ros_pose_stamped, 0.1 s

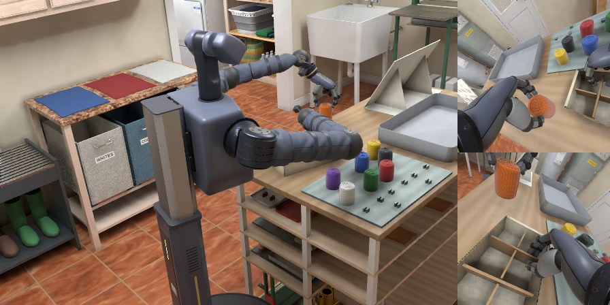R 575 114 55, 5 22 -98, 100 -7 4, 14, tips 15 32 124, 24 61 125, 6 61 125, -10 41 63, -22 40 57. L 689 248 176, 0 0 -100, -74 67 0, 46, tips 15 -16 124, 24 -78 125, 6 -77 125, -10 -43 56, -22 -42 51. Base. Camera -542 -1297 973, 39 80 -45, 87 -48 -9
right_pose: {position: {x: 0.5755, y: 0.1140, z: 0.0549}, orientation: {x: -0.727, y: -0.678, z: -0.093, w: 0.062}}
right_gripper: {position: 0.0144}
right_thumb: {thumb_x: 0.0151, thumb_y: 0.0320, thumb_z: 0.1245}
right_index: {index_x: 0.0238, index_y: 0.0614, index_z: 0.1251}
right_middle: {middle_x: 0.0060, middle_y: 0.0614, middle_z: 0.1251}
right_ring: {ring_x: -0.0100, ring_y: 0.0414, ring_z: 0.0633}
right_little: {little_x: -0.0220, little_y: 0.0402, little_z: 0.0572}
left_pose: {position: {x: 0.6889, y: 0.2482, z: 0.1763}, orientation: {x: 0.404, y: -0.915, z: -0.001, w: 0.001}}
left_gripper: {position: 0.0463}
left_thumb: {thumb_x: 0.0147, thumb_y: -0.0160, thumb_z: 0.1241}
left_index: {index_x: 0.0235, index_y: -0.0775, index_z: 0.1250}
left_middle: {middle_x: 0.0064, middle_y: -0.0771, middle_z: 0.1250}
left_ring: {ring_x: -0.0099, ring_y: -0.0430, ring_z: 0.0556}
left_little: {little_x: -0.0217, little_y: -0.0416, little_z: 0.0505}
base: {forward: 0.0000, left: 0.0000, turn_left: 0.000}

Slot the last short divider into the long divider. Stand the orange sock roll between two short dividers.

right_pose: {position: {x: 0.5739, y: 0.1101, z: 0.0857}, orientation: {x: -0.724, y: -0.681, z: -0.093, w: 0.062}}
right_gripper: {position: 0.0147}
right_thumb: {thumb_x: 0.0148, thumb_y: 0.0321, thumb_z: 0.1245}
right_index: {index_x: 0.0238, index_y: 0.0615, index_z: 0.1251}
right_middle: {middle_x: 0.0060, middle_y: 0.0610, middle_z: 0.1251}
right_ring: {ring_x: -0.0100, ring_y: 0.0408, ring_z: 0.0649}
right_little: {little_x: -0.0215, little_y: 0.0397, little_z: 0.0584}
left_pose: {position: {x: 0.6831, y: 0.2445, z: 0.1755}, orientation: {x: 0.404, y: -0.915, z: -0.001, w: 0.001}}
left_gripper: {position: 0.0315}
left_thumb: {thumb_x: 0.0160, thumb_y: -0.0296, thumb_z: 0.1222}
left_index: {index_x: 0.0228, index_y: -0.0700, index_z: 0.1240}
left_middle: {middle_x: 0.0064, middle_y: -0.0707, middle_z: 0.1238}
left_ring: {ring_x: -0.0100, ring_y: -0.0433, ring_z: 0.0554}
left_little: {little_x: -0.0210, little_y: -0.0409, little_z: 0.0510}
